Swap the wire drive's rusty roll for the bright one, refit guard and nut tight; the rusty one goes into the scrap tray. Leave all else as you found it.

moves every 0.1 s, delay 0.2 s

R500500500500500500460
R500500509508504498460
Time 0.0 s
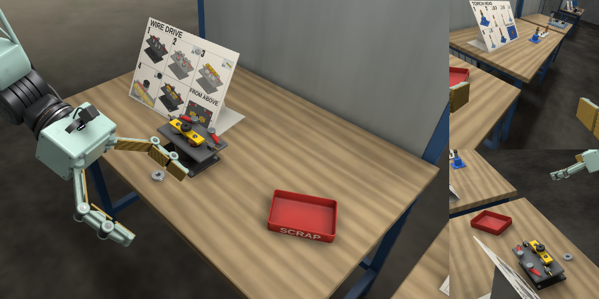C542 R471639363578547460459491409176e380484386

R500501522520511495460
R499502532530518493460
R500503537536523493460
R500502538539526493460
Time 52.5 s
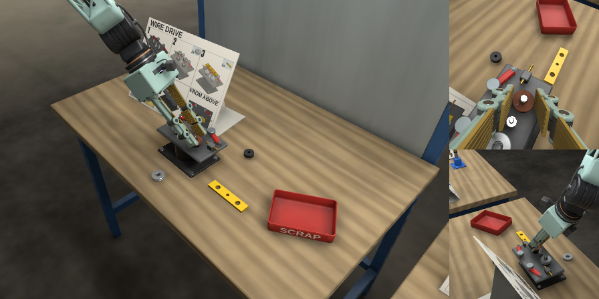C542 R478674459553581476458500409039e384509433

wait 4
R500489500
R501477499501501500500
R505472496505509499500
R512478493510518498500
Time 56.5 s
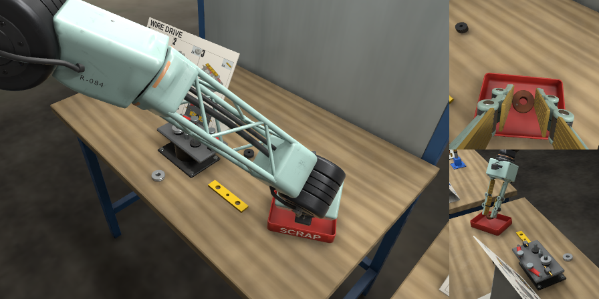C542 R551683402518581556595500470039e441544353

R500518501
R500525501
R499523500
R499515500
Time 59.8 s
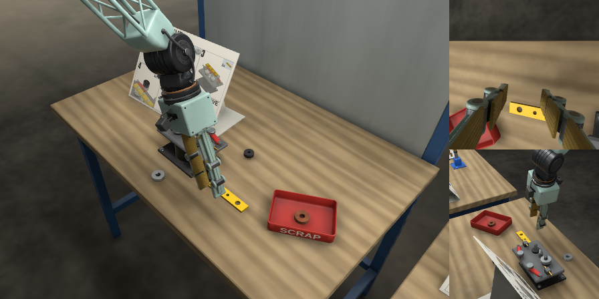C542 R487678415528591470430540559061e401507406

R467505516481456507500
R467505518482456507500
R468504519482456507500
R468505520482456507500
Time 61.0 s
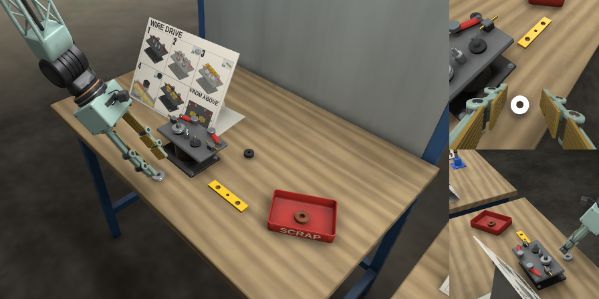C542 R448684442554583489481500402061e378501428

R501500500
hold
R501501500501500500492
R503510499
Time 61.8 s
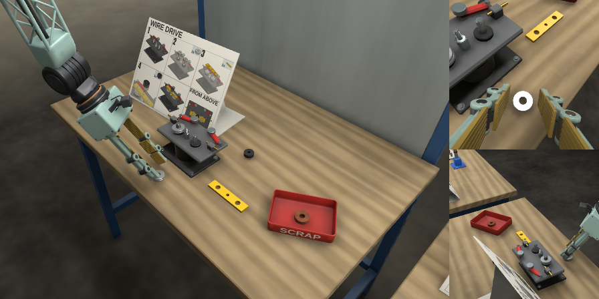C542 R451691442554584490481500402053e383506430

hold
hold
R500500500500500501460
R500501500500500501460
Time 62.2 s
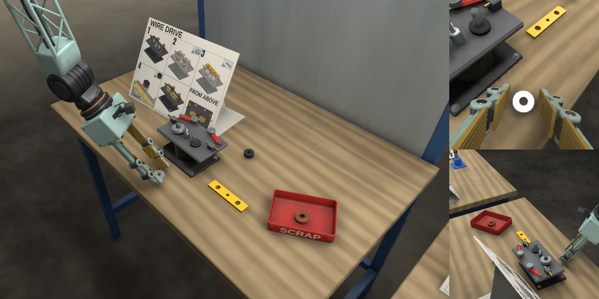C542 R451694442554584490481500402053e385508431

R500500500500500500460
R500500500500500500460
R500500500500500500490
R500500500500500500490
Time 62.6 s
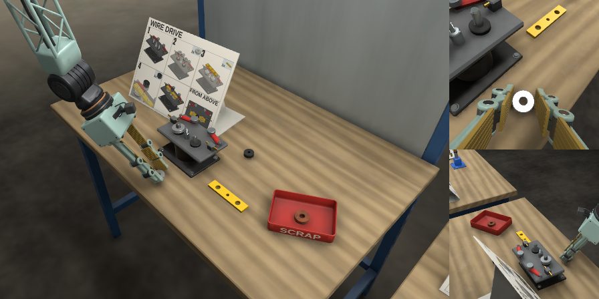C542 R451694442553584490481500402038e385508431

R500500500500500500490
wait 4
R498486501
R498472502500501500500
R504459505500502500500
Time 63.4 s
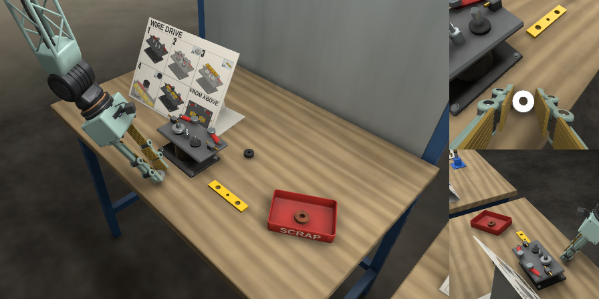C542 R451692443553584490482500402038e383507430

R514455511500503500500
R523455515499504501500
R530459518499504500500
R538467522500504499500
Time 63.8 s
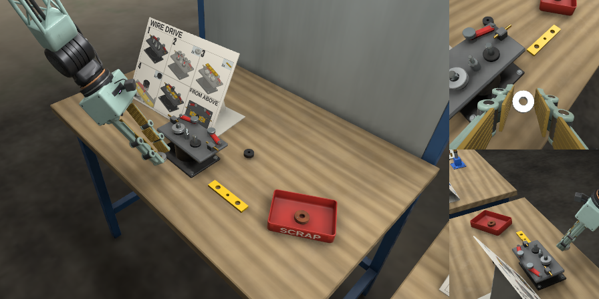C542 R456673446552584488478500403038e375495422

R540472522500503498500
R539483521500502498500
R535495519501502498500
R523507512
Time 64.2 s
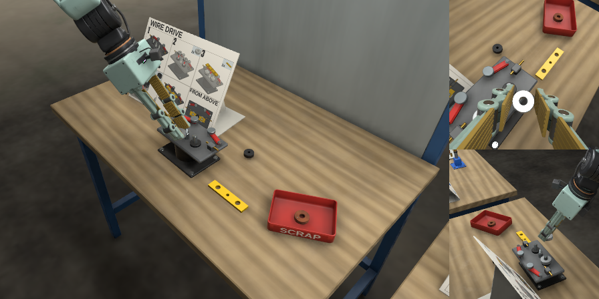C542 R474661457550585484472499404038e376496421

R510512505
R502509502
hold
hold
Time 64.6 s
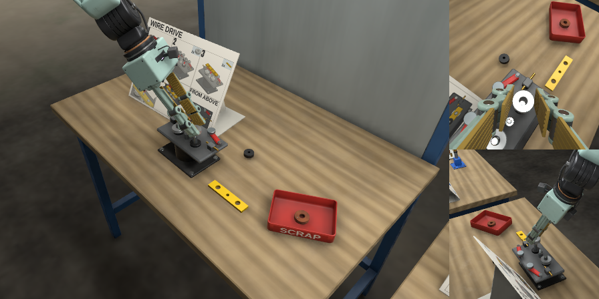C542 R479665459552584485471500404038e381501424

hold
R500507499
R500513499
R500516500
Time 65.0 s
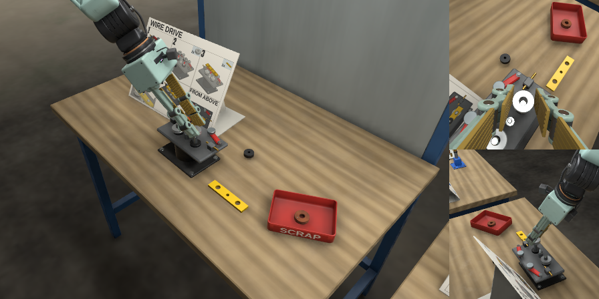C542 R478666459552584485471500404038e381501424

R499515500
R499513500
R500511500
R499506500500500500500
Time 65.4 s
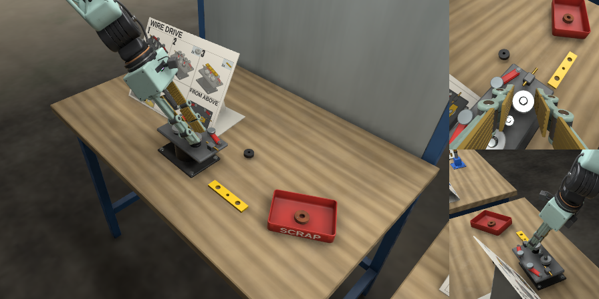C542 R479673459552584485471500404038e384505427

hold
R500501500
hold
R500501500499500500515
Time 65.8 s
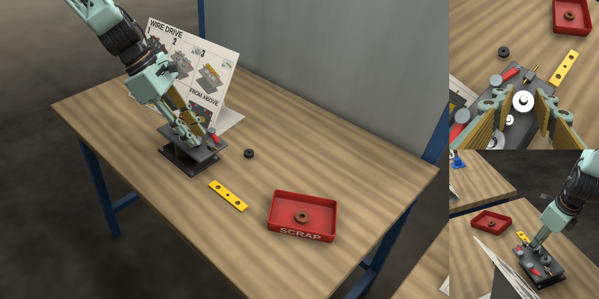C542 R478674459552584485471500404038e384506428

hold
R500501500500500500500
hold
R500500500
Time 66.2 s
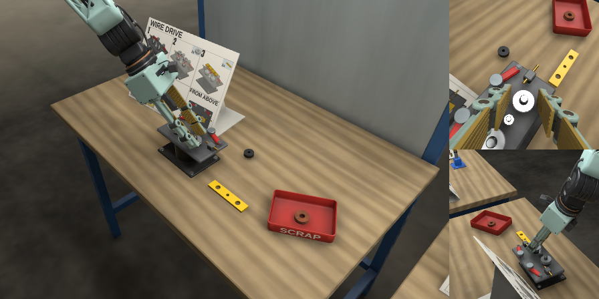C542 R478674459552584484471500404053e384506428

hold
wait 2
R500487500
R501475499500501500500
R504471492500504500500
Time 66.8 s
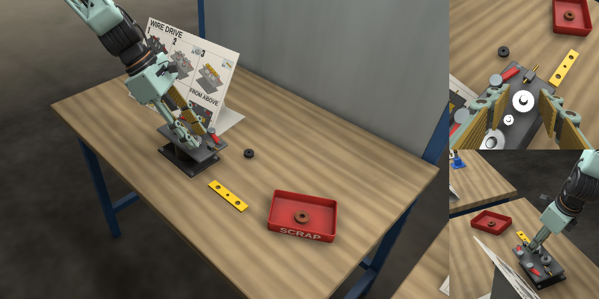C542 R479673459552584484471500404053e384505427

R511477484500507500500
R519488471500510501500
R525497462500513500497
R528509459499515500500
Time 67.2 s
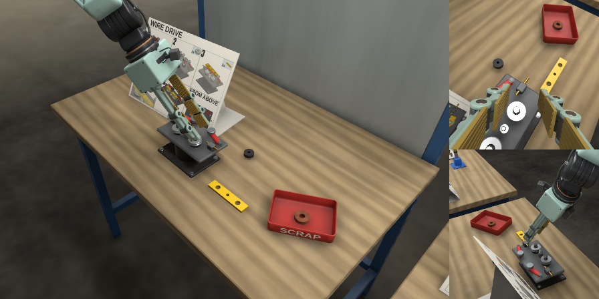C542 R483662452550584480462500407053e383500421

R526515460499516500500
R525521463499515499500
R523527466499515499500
R518533472499514499500
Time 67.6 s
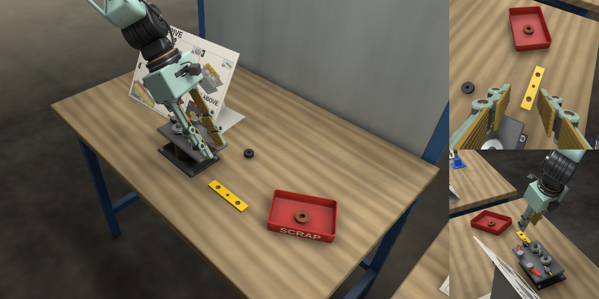C542 R494668434543585469442500418050e394507417

R514534479499511499500
R508528489499508498500
R503520496499505498500
R500510500
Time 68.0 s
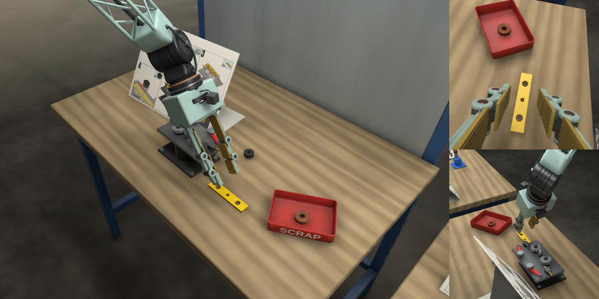C542 R501682425537585462429499430050e406519418

hold
hold
hold
R502511499500500500493
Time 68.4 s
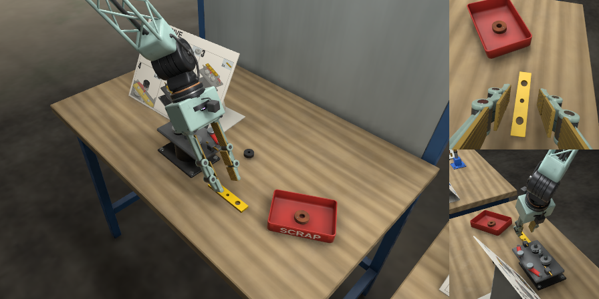C542 R501684425537584460428500431050e407521419

R504521497
R505525496
R503518496
R502510498
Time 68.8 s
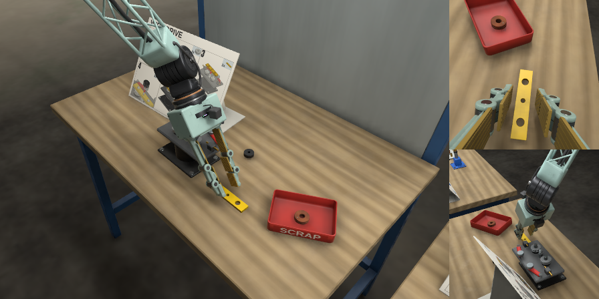C542 R502692424537584460427499431043e410526420

hold
hold
R500500500500500500460
R500500500500500500460
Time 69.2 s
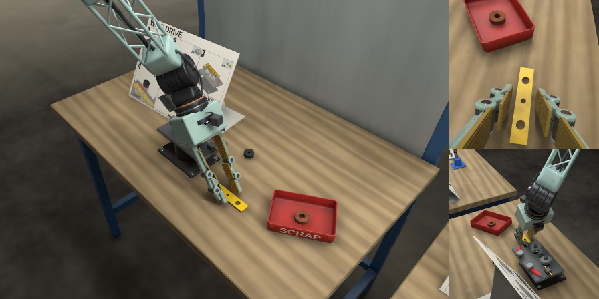C542 R502694423537584460427500431043e412528421

R500500500500500500460
R500500500500500500466
hold
hold
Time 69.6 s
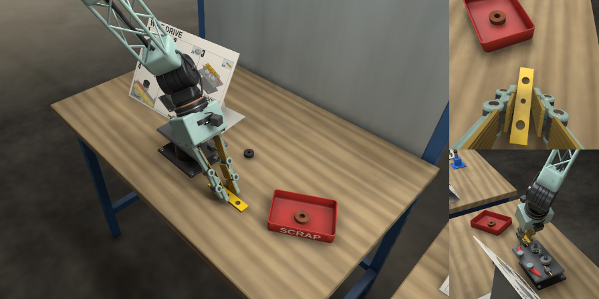C542 R502694423537584460427500431027e412528421

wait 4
R499489501
R497476503
R495462504
R495457506
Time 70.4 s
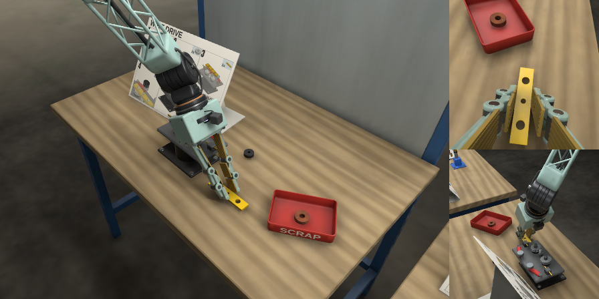C542 R502689424538584461428500431027e409524420

R493453510
R490454515
R486458520
R482463525
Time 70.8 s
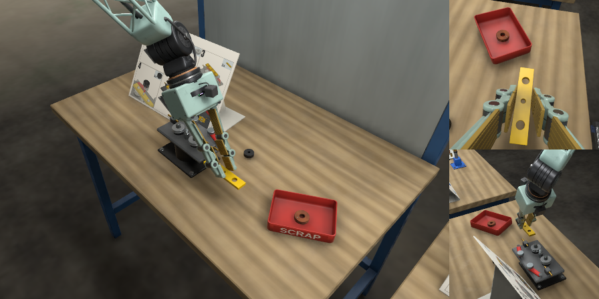C542 R499669428538584461428501431027e399512417

R478470531
R476477535
R473485539
R472493540
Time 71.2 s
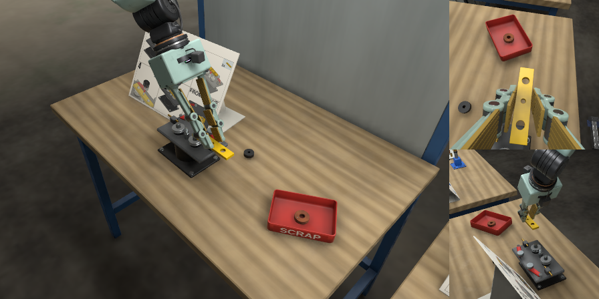C542 R490655441538584461428501431027e389505421

R472501541
R472508540
R476516535
R481521528
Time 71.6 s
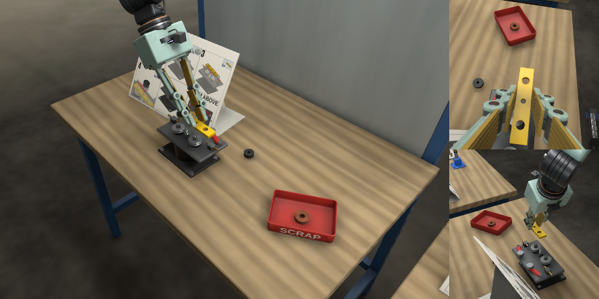C542 R476656460538583460427500431027e381506431

R489522517
R495518507
R499510501
hold
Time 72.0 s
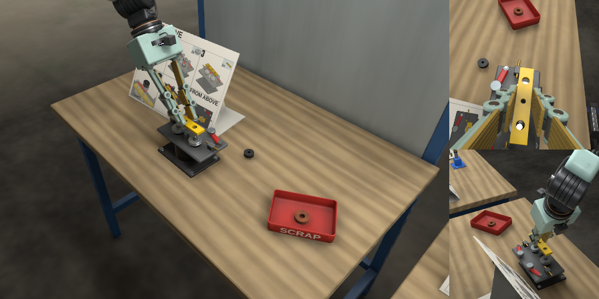C542 R472664467537583459427499431027e381512439

hold
hold
R500507499
R500514499
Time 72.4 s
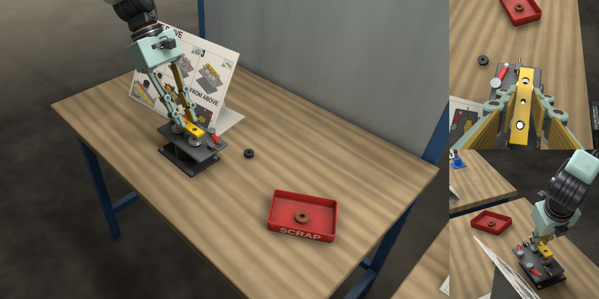C542 R472664467537584460427500431027e381511439

R501517500
R500514501
R500508500501500500500
hold
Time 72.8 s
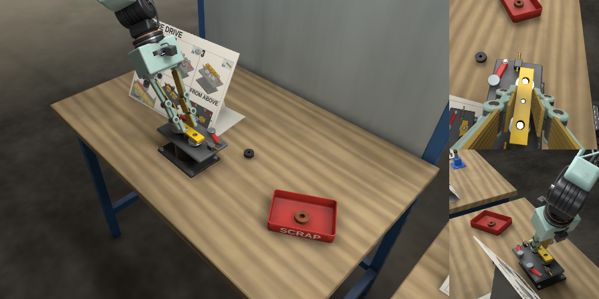C542 R472670467537584460427499431027e383515441

R500501500
R500501500
R500501500500500500516
hold
hold
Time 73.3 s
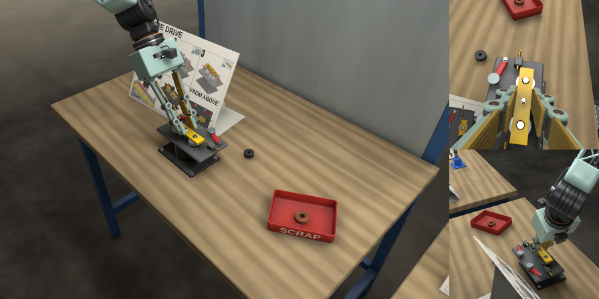C542 R472671466537584461427500431027e383515441

hold
hold
hold
hold
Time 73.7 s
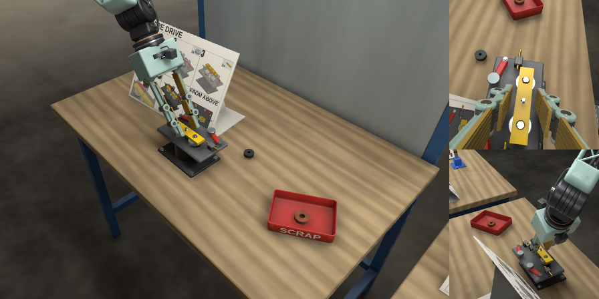C542 R472671466537584461427500431043e383515441

hold
R501489500
R503477500501500501500
R514472499503500504500
R528476499505499506500
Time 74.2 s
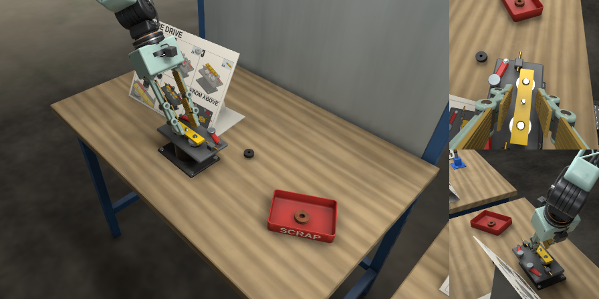C542 R472666467537584461427500431043e382512439

R539484499507499508500
R545490499508498509509
R549500499509498510500
R549507498510498510500
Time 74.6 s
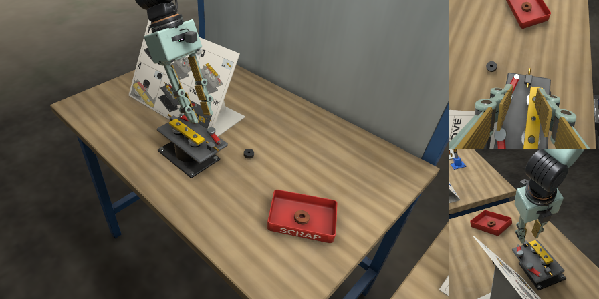C542 R490658466526592471429498430049e391512430

R548513498511497509500
R546520499511497508500
R541529498511497508500
R534536498511497507500
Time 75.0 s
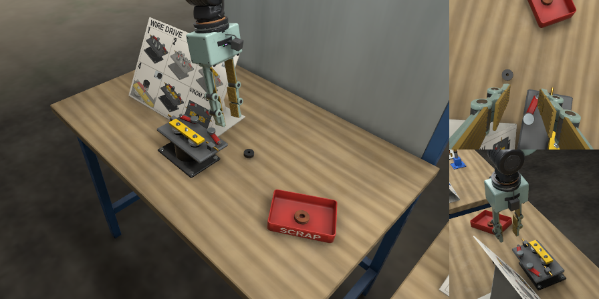C542 R508662466513598483431496428052e409526423

R525539498511498506500
R516538499509499505500
R509531499507499503500
R504521500505499501500
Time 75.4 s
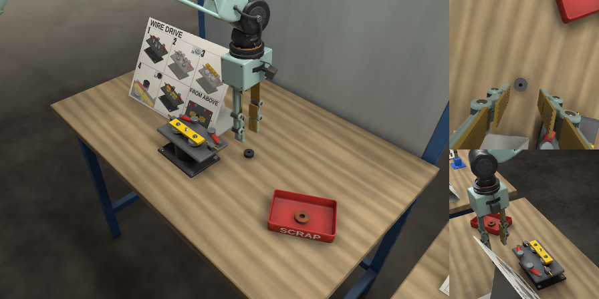C542 R519680465500600497433498425052e423543418

R501509499503499500500
hold
hold
R500500501
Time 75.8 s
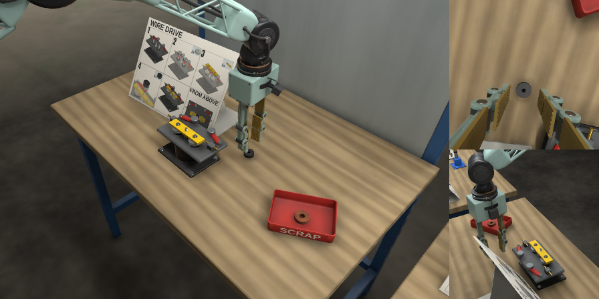C542 R520684464499600500434499425052e426546416

hold
hold
R500511500500500500492
R500522501
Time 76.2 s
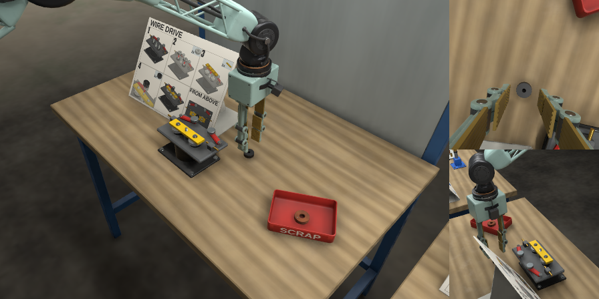C542 R520684465500600500434500425052e426546416

R500526501
R499520500
R500510500
hold
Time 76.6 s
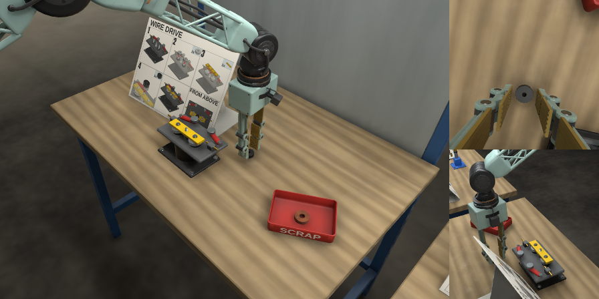C542 R520693465499600500434500425044e428551418

hold
R500500499500500500460
R500500500500500500460
R500500500500500500460
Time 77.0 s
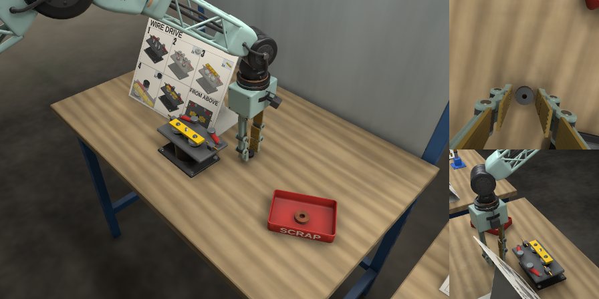C542 R520694465500600500434500425044e428551418

R499500500500500500461
hold
hold
hold
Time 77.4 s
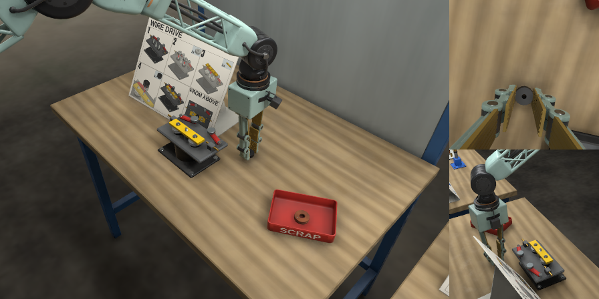C542 R520694465500600500434500425030e428551418

hold
R500488500500498500500
R499474500500495500500
R493458500500487500500
R485451501500479500500
R473449501500474501500
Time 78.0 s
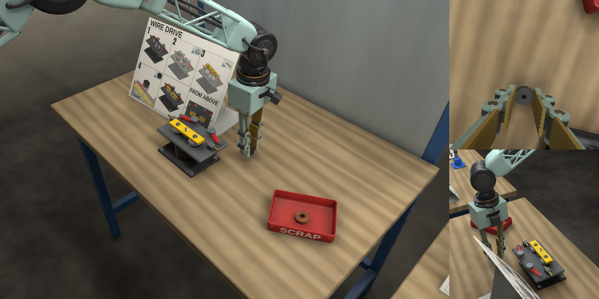C542 R519686465500600500439500421030e425544416

R463453500499471501500
R454463500499469502500
R447469501498468502500
R443479502499469502500
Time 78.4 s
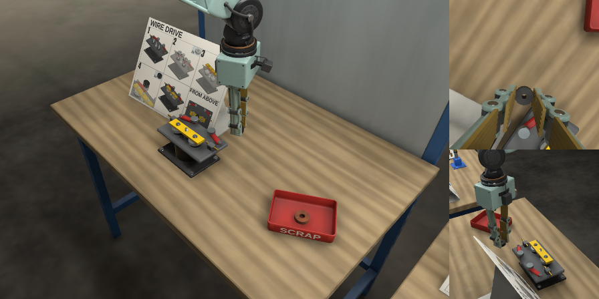C542 R506665465502600501476502403030e411522414

R442488502499471503500
R448500501499475503500
R457509501498480503500
R474515500499487503500
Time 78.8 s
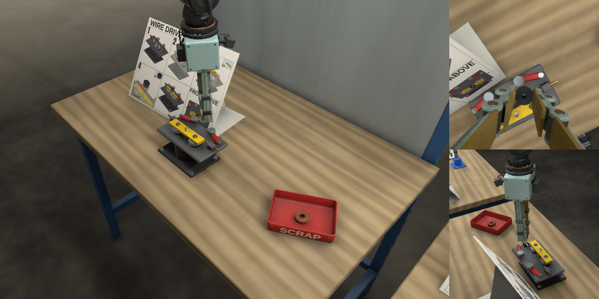C542 R479658466502600501526501403030e396506413

R490516500499493502500
R498511500500497502500
hold
hold
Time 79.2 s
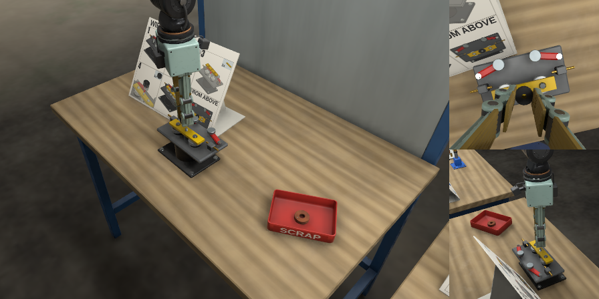C542 R472664466500600500539500408030e394506415

hold
R501505500
R501508500
R501509500
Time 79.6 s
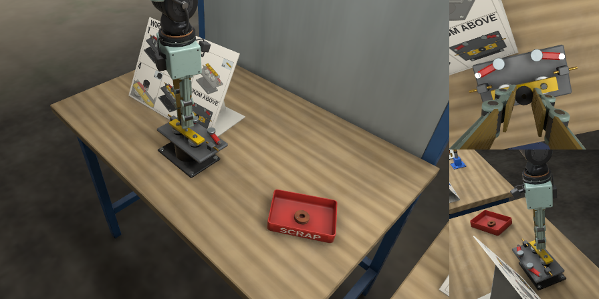C542 R472664466500600500539500408030e395506415

R500507500500503500500
R500504500500517499500
R500502500500532500500
R500502500500538500500
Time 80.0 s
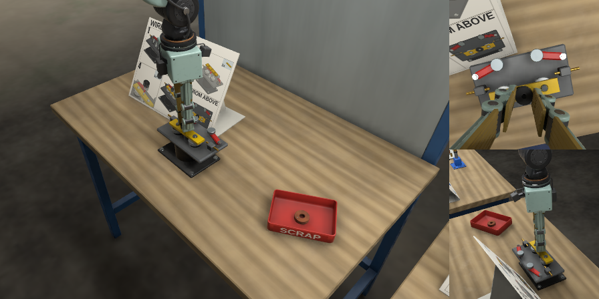C542 R472667466500600500528500404030e396508416

R500502500500539500500
R500502500500540500500
R500502500500540500500
R500502500500539500500
